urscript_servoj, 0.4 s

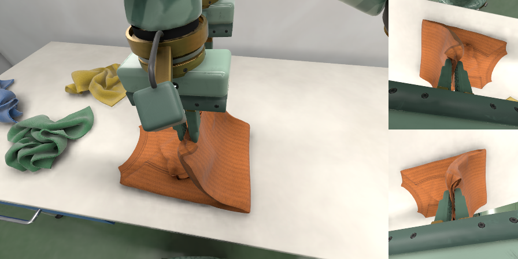R joints 124 8 -90 74 -120 130 32, 530 -20 1034, -3 -10 -99, -19 -98 11, 8. L joints 126 19 -81 118 150 -107 124, 352 11 1032, -2 -10 -99, 20 97 -10, 8. Torso joints 211. Base. Head 0 52. Camera 200 3 1236, 61 0 -79, 0 -100 0
servoj([2.1638, 0.1347, -1.5716, 1.2996, -2.0865, 2.2727, 0.5534]) # right
rq_move(236) # right
servoj([2.2020, 0.3286, -1.4092, 2.0604, 2.6166, -1.8668, 2.1674]) # left
rq_move(237) # left
set_torso([0.211])
set_base([0.000, 0.000, 0.0000])
set_head([-0.0004, 0.9075])

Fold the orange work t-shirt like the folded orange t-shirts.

servoj([2.1632, 0.1370, -1.5707, 1.3019, -2.0866, 2.2721, 0.5545]) # right
rq_move(244) # right
servoj([2.2027, 0.3263, -1.4098, 2.0588, 2.6171, -1.8671, 2.1677]) # left
rq_move(244) # left
set_head([-0.0027, 0.9076])
